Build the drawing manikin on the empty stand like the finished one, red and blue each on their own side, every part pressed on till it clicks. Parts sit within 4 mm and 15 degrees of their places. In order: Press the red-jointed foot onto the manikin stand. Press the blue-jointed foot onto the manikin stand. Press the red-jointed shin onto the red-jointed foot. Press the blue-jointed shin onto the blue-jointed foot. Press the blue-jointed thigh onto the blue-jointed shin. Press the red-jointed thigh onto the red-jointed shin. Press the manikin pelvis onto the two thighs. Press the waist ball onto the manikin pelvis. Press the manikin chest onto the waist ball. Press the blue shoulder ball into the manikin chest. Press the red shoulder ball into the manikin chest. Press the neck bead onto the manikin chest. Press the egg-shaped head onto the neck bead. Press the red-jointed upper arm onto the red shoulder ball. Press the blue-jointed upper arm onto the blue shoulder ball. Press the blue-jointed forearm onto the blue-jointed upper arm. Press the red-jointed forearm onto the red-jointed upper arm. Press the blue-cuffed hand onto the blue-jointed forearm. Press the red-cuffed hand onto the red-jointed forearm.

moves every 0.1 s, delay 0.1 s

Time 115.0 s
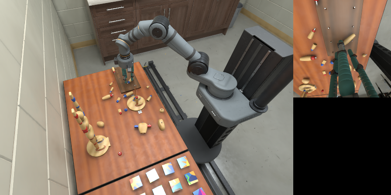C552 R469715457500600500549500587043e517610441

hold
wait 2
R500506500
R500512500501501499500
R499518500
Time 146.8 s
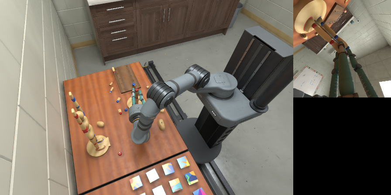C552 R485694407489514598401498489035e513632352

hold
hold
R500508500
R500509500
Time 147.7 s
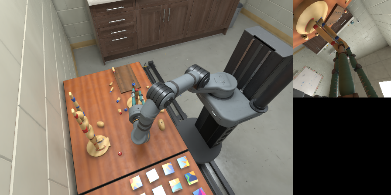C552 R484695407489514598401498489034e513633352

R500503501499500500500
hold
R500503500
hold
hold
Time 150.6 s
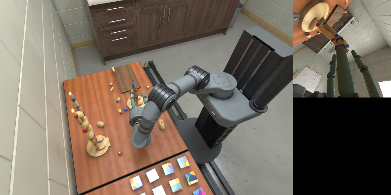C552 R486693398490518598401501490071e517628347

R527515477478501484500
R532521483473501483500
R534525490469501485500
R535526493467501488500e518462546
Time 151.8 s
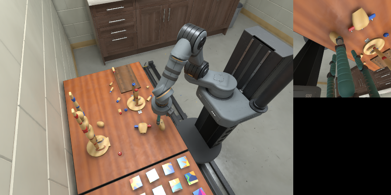C552 R521710374502600510403504477071e545590393

R501509496493502501500
R501508499
R500505500
hold
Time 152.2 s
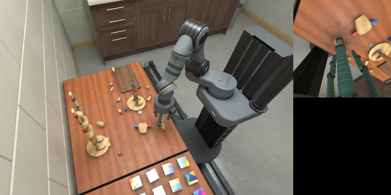C552 R522714372500600501402500479071e545591394

hold
hold
hold
R500509500499501500500
R499518500499501501500
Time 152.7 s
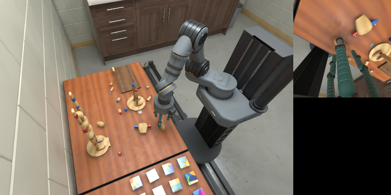C552 R522714372500600500402500479071e544591394

R499525500
R500527499
R500522500
R500513500
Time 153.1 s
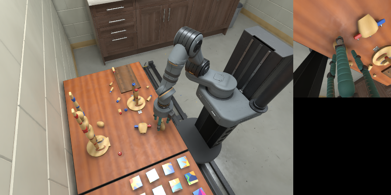C552 R522725371500600500402500480071e538597388

R500505500
hold
hold
R500500500500500500460
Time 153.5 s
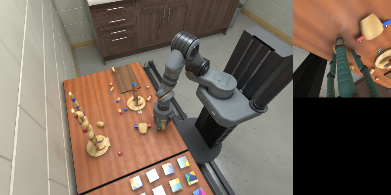C552 R522727371499600500402499480071e538598387

R500500500500500500460
R500500500500500500460
R500500500500500500460
R500500500500500500460
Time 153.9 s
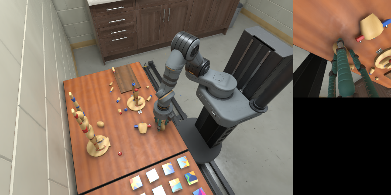C552 R522727371499600500402499480049e538598387

R500500500500500500460
R500500500500500500490
R500500500500500500490
R500499500500500500490
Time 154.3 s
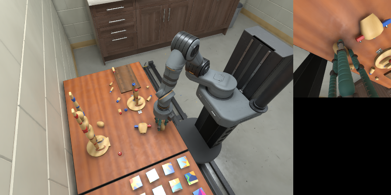C552 R522727371499600500402499480048e538598387

R500496500
R500490500
R500482501
R497473503
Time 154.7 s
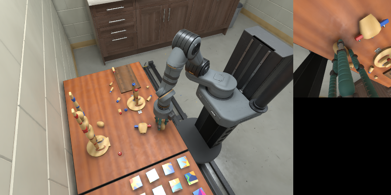C552 R522723372499600499402499480048e540595390

R493465507500499500500
R487459513501497499500
R481454520501496499500
R476453525501496500500
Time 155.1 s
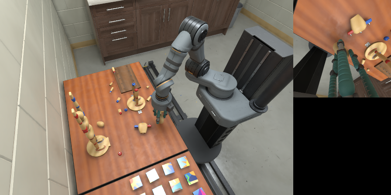C552 R516705377500600500403500477048e547588402

R473454529501495500500
R470455531502495500500
R468458532502496500500
R467461534501496500500
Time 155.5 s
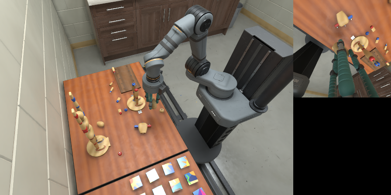C552 R504686390500600501405500470048e551585412

R465465537501496500500
R463471538501496500500
R462479538500497500500
R467490533500498501500
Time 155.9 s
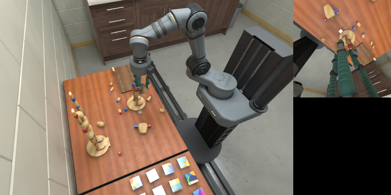C552 R490673406501600500406501465048e545587417

R475503525500499501500
R484510515500499501500
R492511506
R498508502
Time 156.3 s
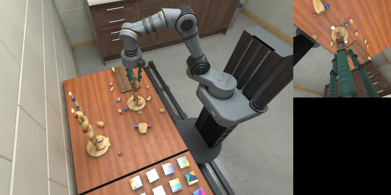C552 R482676413500600500407500464048e539589419

R500504500
R500502500
hold
hold
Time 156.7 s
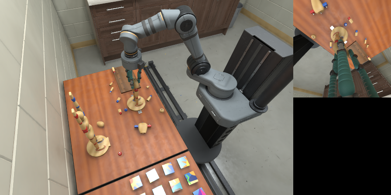C552 R482677413500600500407500464048e539589419

hold
R500503501499500500500
R500507501
R500507500499500500500
R500505499
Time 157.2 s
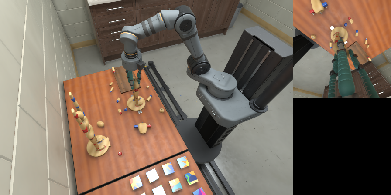C552 R482680413500600499407500464048e539590420

R500503500
R501502500
R501502500
hold
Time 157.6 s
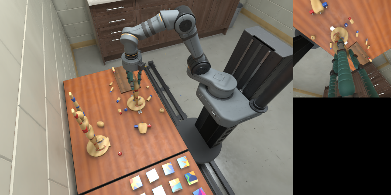C552 R482681413500600499407499464048e539590420

R500501500
hold
hold
hold
R500502500
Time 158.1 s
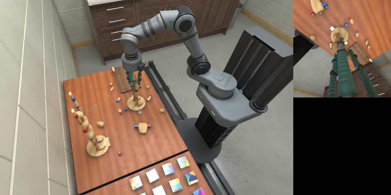C552 R482681413500600499407499464048e539590420

R500504500
R500504500
R500504500
R500506500
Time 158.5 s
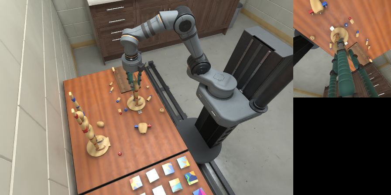C552 R482682413500600499407499464048e538590420

R500507500
R500509501
R500511501
R500513501
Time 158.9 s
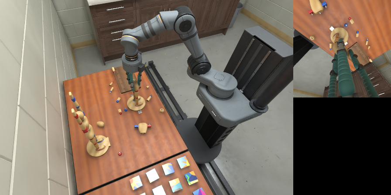C552 R482682413499600499407499464048e538590420

R500514501500500498500
hold
hold
hold
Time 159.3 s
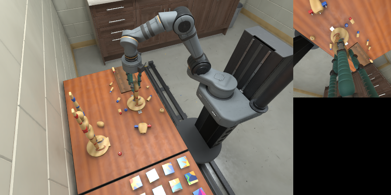C552 R482683413500600499407500464048e537591420

R500507501500500500500
R500505501e502501504
R500504501
hold
hold
